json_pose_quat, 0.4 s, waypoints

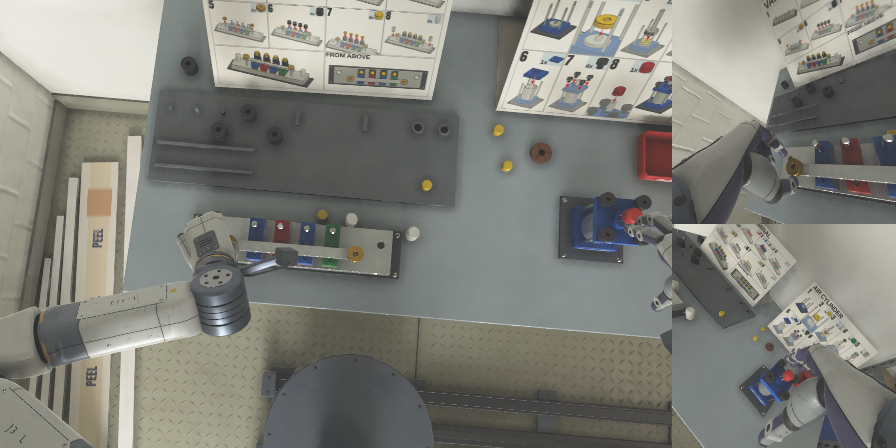R 439 -373 233, 0 0 -100, 95 30 0, 96, tips 15 -12 123, 21 106 124, 4 106 125, -13 107 122, -28 104 102. L 430 266 118, 0 0 -100, -86 -51 0, 18, tips 15 -23 125, 15 -70 126, 7 -43 74, -10 -40 66, -22 -39 60. Camera 325 86 1078, 16 0 -99, 9 -100 1
{"right": {"position": [0.439, -0.373, 0.233], "rotation": [0.001, 0.591, 0.807, -0.001], "gripper": 0.096, "thumb": [0.015, -0.012, 0.123], "index": [0.021, 0.106, 0.124], "middle": [0.004, 0.106, 0.125], "ring": [-0.013, 0.107, 0.122], "little": [-0.028, 0.104, 0.102]}, "left": {"position": [0.430, 0.266, 0.118], "rotation": [0.001, -0.868, 0.496, -0.002], "gripper": 0.018, "thumb": [0.015, -0.023, 0.125], "index": [0.015, -0.070, 0.126], "middle": [0.007, -0.043, 0.074], "ring": [-0.010, -0.040, 0.066], "little": [-0.022, -0.039, 0.060]}}

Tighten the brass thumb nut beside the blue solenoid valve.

{"left": {"position": [0.430, 0.264, 0.102], "rotation": [0.003, -0.866, 0.499, -0.002], "index": [0.015, -0.070, 0.125], "middle": [0.007, -0.044, 0.074], "little": [-0.021, -0.039, 0.060]}}
